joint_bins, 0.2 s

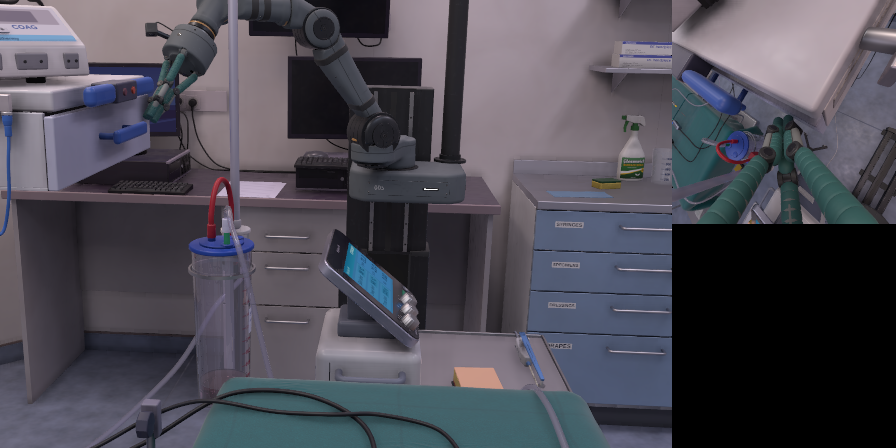R joints 16 46 26 62 7 67 114, 563 -479 564, 58 -34 -74, -40 -91 10, 2. Torso joints 857. Base. Camera 2117 -13 728, -97 -6 -24, -6 100 2

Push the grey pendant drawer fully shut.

125 131 121 134 127 131 127 1 128 128 128 128
